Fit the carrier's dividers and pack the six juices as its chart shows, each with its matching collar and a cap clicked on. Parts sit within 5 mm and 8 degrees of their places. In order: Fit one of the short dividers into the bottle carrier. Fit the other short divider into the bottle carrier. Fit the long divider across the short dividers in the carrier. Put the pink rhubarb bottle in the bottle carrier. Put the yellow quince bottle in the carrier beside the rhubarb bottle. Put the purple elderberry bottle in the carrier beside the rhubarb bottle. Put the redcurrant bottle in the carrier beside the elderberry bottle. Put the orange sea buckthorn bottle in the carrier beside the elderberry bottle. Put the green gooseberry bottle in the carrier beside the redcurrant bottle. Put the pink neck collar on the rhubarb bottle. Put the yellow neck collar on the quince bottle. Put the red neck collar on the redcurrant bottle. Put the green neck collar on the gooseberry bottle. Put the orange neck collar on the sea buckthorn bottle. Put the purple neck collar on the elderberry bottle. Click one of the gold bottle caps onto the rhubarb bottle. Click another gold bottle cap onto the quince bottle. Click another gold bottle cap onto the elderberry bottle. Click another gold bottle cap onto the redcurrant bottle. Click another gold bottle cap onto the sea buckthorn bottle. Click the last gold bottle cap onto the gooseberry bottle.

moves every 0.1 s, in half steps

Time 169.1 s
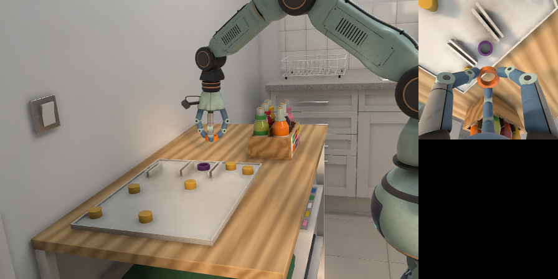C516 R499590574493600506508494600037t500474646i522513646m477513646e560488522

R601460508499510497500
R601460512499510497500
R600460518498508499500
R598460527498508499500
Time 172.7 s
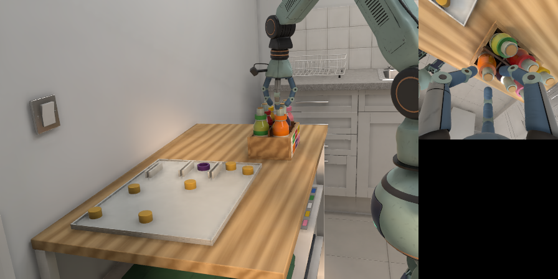C516 R553570592496600506525495597049t500468646i528516646m472516646e591467520

R413502473498504499500t500499500i501500500m500501500
R403528470496504498500
R405536471498506499500t500499500i501500500m499501500
R406542469498506499500i501501500
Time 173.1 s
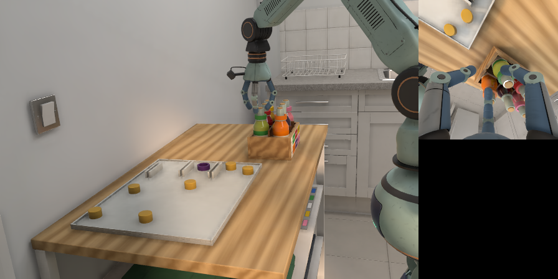C516 R533574586497600505528496596052t500466646i530517647m471517646e582471520

R409542468498506499500
R410542471497506501500
R409542473497508501500
R410544471498508499500
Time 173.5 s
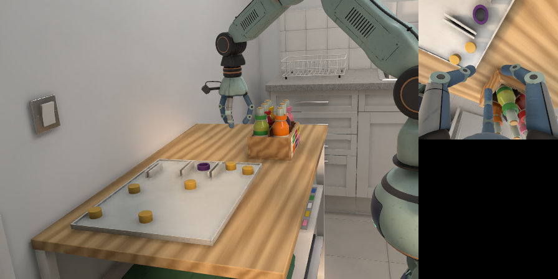C516 R513583579499600503534497594054t500466646i530518647m470518647e569481523

R410546469498506499500
R410550471497506501500
R417554474497504501500
R433562478498504499500
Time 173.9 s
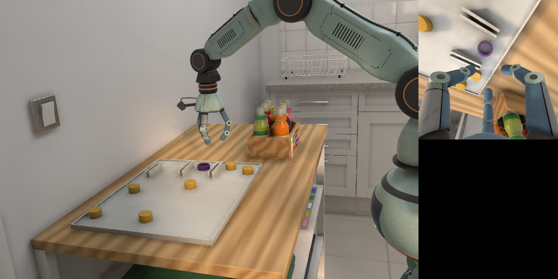C516 R494594572500600501538499593054t500466646i530518647m470518647e556494524

R452564485500504500500
R473552491
R492536498
R500518500
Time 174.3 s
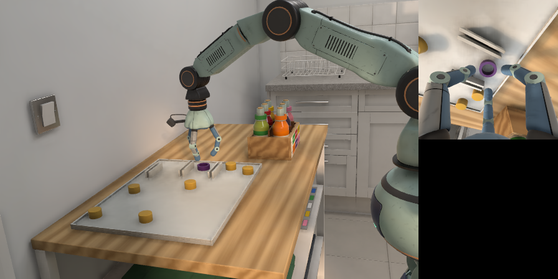C516 R487605570500600501539499592054t500466646i530518647m470518647e550504525

R502508501
hold
hold
hold
R501508498
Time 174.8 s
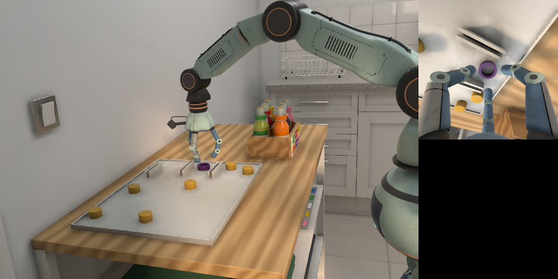C516 R487606570500600501539499592054t500466646i530518647m470518647e550504525

R503520499
R500528500
R500530500t500504500i496497500m504497500
R500528500
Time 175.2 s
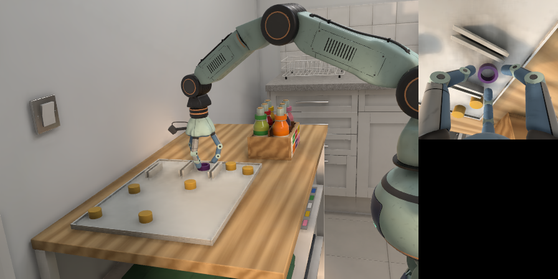C516 R487612570500600501539499592053t500466646i530517647m470517647e549506525

R500520500t500504500i496498500
R500510500t500504500i495498500m504498500
Rt500504500i495498500m504498500
Rt500504500i496498500m504498500
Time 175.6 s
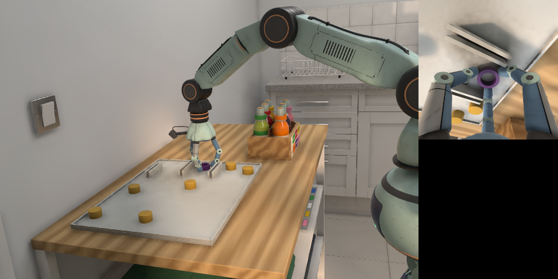C516 R487614570500600501539499592041t500472646i524514647m475514647e549508526

Rt500504500i496497500m504498500
Rt500501500i497498499m503499499
Rt500505498i492495497m508496497
R500500500t500509496i487492494m513493494
R500490500t500511496i486492494m513492494
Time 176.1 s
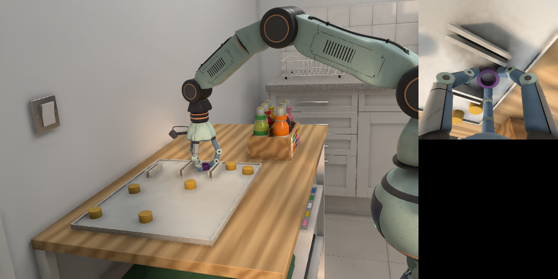C516 R487614570500600501539499592037t500474646i523513646m477513646e549508526

R500474500
R502448501500502500500i486492494
R505426503500506500500
R511410505498508499500i487492494
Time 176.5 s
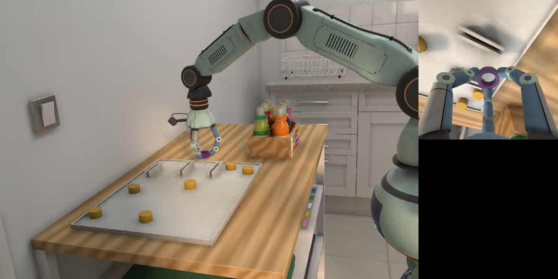C516 R488601570500600501542499591037t500474646i522513646m477513646e551502524

R518402509498508499500
R530404517500508500500
R542410523500510500500
R556422528499510497500
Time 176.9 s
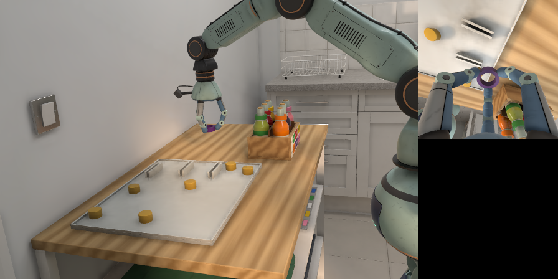C516 R495581575500600501548499588037t500474646i522513646m477513646e559491523

R567436536499510497500
R577454543500512500500
R584468546500512500500
R589480546501512498500
